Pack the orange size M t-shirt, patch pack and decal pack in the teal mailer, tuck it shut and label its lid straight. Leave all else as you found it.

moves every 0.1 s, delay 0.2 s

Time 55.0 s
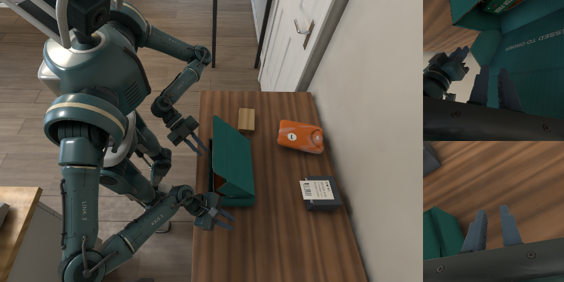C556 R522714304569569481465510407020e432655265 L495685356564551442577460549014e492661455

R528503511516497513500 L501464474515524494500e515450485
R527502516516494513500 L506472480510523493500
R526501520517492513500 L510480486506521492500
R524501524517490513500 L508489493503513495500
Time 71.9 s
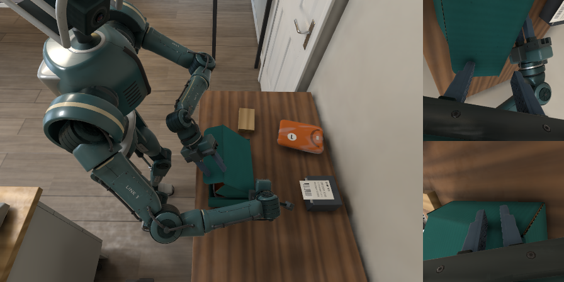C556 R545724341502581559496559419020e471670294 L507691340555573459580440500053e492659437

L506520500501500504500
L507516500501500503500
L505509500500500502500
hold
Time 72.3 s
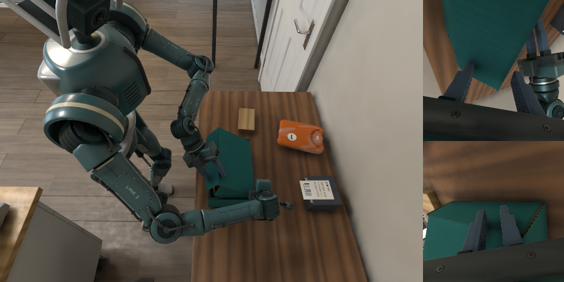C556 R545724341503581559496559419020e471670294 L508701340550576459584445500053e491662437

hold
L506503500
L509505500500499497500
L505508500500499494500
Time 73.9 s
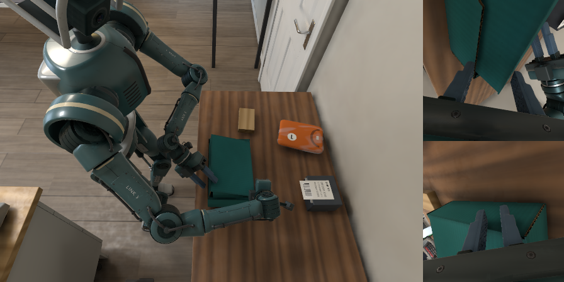C556 R545724341502581559496559419020e471670294 L501714340568561459567426500053e484671434

L497517500
L498513500
L499511500
hold
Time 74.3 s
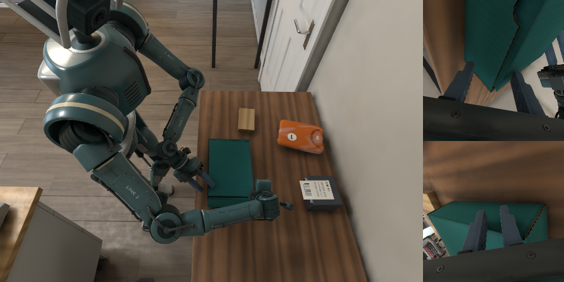C556 R545724341502581559496559419020e471670294 L500723340568561459567426500053e481674434

L500503500
L500503500500500501500
hold
R501498499500500500516 L500500500500500501460
R504488492 L497487500500500501460
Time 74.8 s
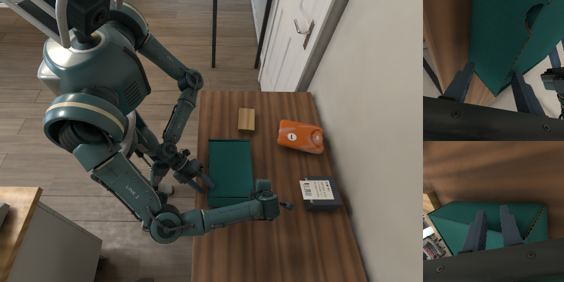C556 R545724341503581559496559419020e471670294 L500724340568560459566425500054e481675434

R507478485 L494471500501500502460e509489500
R508476484499499498500 L494461501501502501460e513484501
R508480486496497496500 L496461503502504501467e514482505
R507487490491493490500 L502469509504509503500
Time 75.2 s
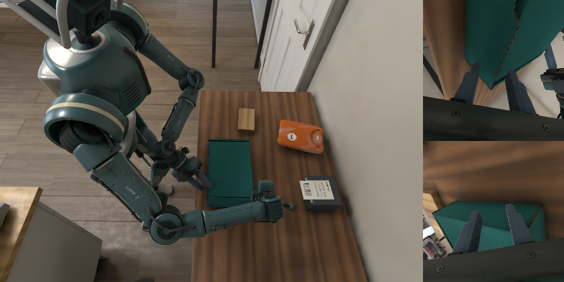C556 R547718337503581559496559419036e472666292 L498716340567562459567426500028e484671434

R507492494486489484500 L507476513505514504500
R508496496484487481500 L512482517506517503500
R510497498484486481500 L516487519506518502500
R511499499484485482500 L519492521506518502500
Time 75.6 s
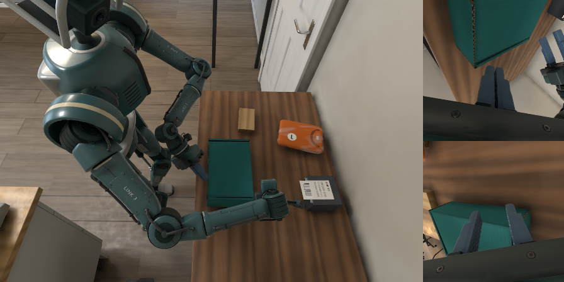C556 R550713333511588546516544412036e471663288 L499704345557567453569430484000e492662444

R512499501484485482500 L521495523506517501500
R513499502483485482500 L524499525505517499500
R514500503483485482500 L527502527505518498500
R515501505483484483500 L530505530505518498500
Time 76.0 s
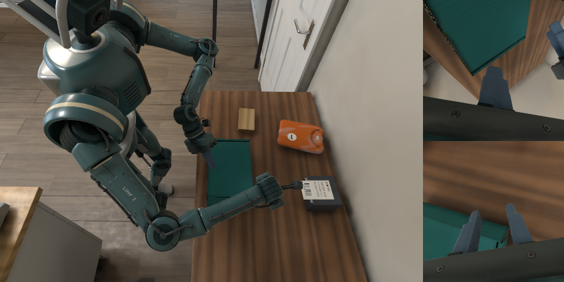C556 R556712333530592526548509413036e471662287 L509700356541573446561434457000e496650459

R515501505483484483500 L532507531505517497500e501470528
R516501506483484483500 L533508533505516496500e500470522
R516502506482485483500 L532508532504515495500e499472518
R517502506482485483500 L527506529503511495500
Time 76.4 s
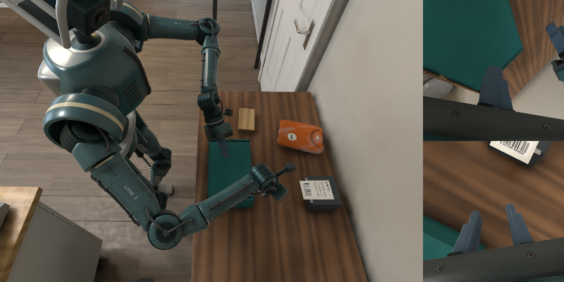C556 R562712335547587514564478427036e472663289 L521703368531576443547436440000e497637472

R517502506482485484500 L521504524502507496500
R517502506481486484500e504501506 L512502514501504498500
R517502505481486484500
R517501504481487483500 L500500501
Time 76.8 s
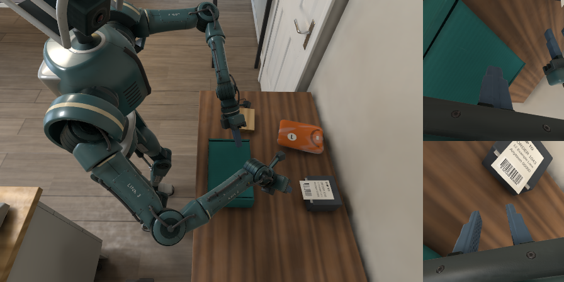C556 R570713337565576505569444454036e474664291 L532705380528577442534436431000e496631476

R515502504481487483500
R513502503482488485500
R511501501485491487500
R506500500491495492500
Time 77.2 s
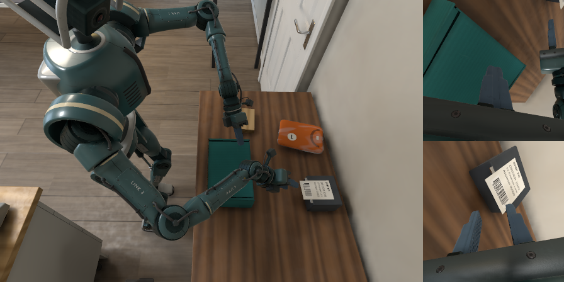C556 R577714339581558500558419487036e474666294 L533705380527577442533436431000e496631476

hold
hold
hold
hold
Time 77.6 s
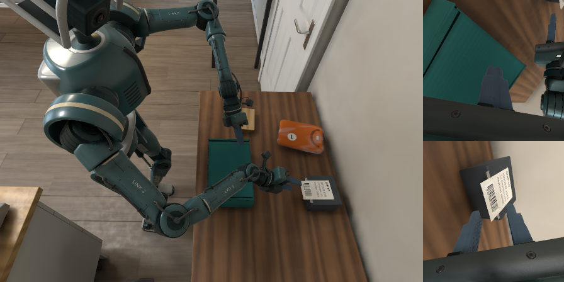C556 R579714339587550500550413500036e474668295 L533705380527577442533436431000e496631476

hold
L499501500
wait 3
R508507500
R517513500
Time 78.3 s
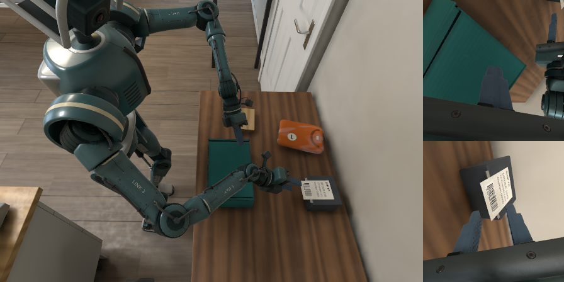C556 R579714339587550500550413500036e474668295 L532705380527577442533436431000e496631476

R520513500
R518509500
R515505500
R514502501
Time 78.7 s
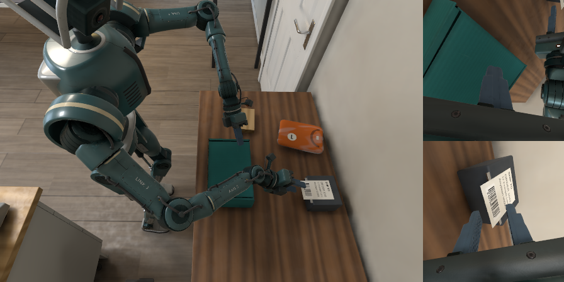C556 R586719339587550500550413500036e478669302 L532705380527577442533436431000e496631476

R508500500
R502500500
R500500500
hold
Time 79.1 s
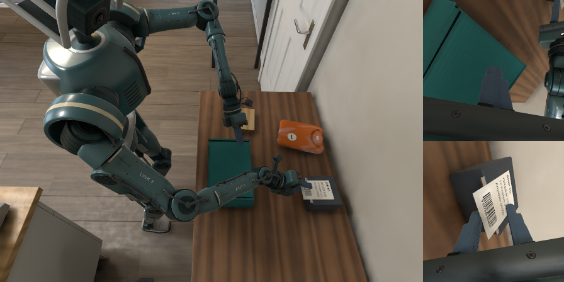C556 R591720339587550500550413500036e480668306 L532705380527577442533436431000e496631476

R500500500500500500464
hold
hold
hold
